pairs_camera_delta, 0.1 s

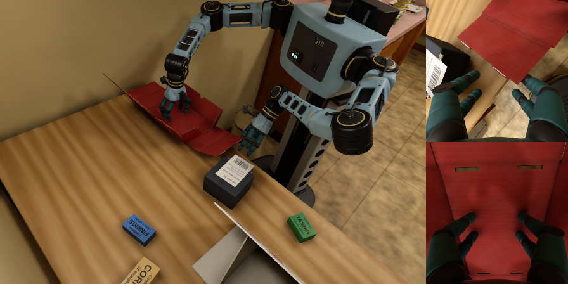R -157 -123 1165, -11 71 70, 71 -43 55, 67, tips 19 -42 131, 19 41 131, -19 42 131, -19 -42 131. L 117 15 1032, -54 77 32, 9 -33 94, 58, tips 19 38 131, 19 -36 131, -19 -36 131, -19 36 131. Base. Camera 1541, 11 -71 -70

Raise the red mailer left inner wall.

R: position x=-1 y=+6 z=+7 rotation rx=+0.4 ry=-0.2 rz=-0.2 grip=-1 thumb thumb_x=-1 thumb_y=+0 thumb_z=+1 index index_x=+0 index_y=+0 index_z=+1 middle middle_x=+0 middle_y=-4 middle_z=+1 ring ring_x=+0 ring_y=+4 ring_z=+0 | L: position x=-2 y=-7 z=-4 rotation rx=+9.8 ry=-6.3 rz=+1.1 grip=-3 thumb thumb_x=+0 thumb_y=-4 thumb_z=+0 index index_x=+0 index_y=+0 index_z=+0 middle middle_x=+0 middle_y=+0 middle_z=+0 ring ring_x=+0 ring_y=+0 ring_z=+0 | base forward=+0 left=+0 turn_left=+0.0
